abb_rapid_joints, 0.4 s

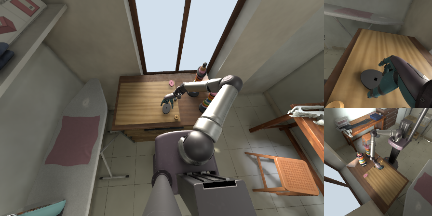R joints 39 86 44 84 -13 43 -74, 468 71 855, -41 14 -90, 32 95 0, 60, tips 15 -4 125, 15 98 126, 7 44 74, -10 41 66, -22 39 60. Torso joints 846. Base. Camera 7 149 1712, 46 -3 -89, -7 -100 0
MoveAbsJ [39.3,86.3,44.0,83.5,-13.2,42.9,-74.0], vmax, fine, tool0;
g_MoveTo 60.1;
Set_thumb [14.7,-4.4,124.9];
Set_index [14.9,97.8,125.6];
Set_middle [6.6,43.5,74.1];
Set_ring [-10.1,40.7,65.5];
Set_little [-21.5,38.7,59.6];
Set_torso [846.4];
Set_base [0.0,0.0,0.0];

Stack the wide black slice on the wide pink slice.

MoveAbsJ [39.0,87.5,43.8,82.8,-13.6,42.5,-74.8], vmax, fine, tool0;
g_MoveTo 59.6;
Set_thumb [14.8,-4.9,124.7];
Set_index [14.9,97.9,125.6];
Set_middle [6.6,43.4,73.5];
Set_ring [-10.1,40.8,65.3];
Set_little [-21.1,39.2,59.2];
Set_base [0.0,0.2,0.0];
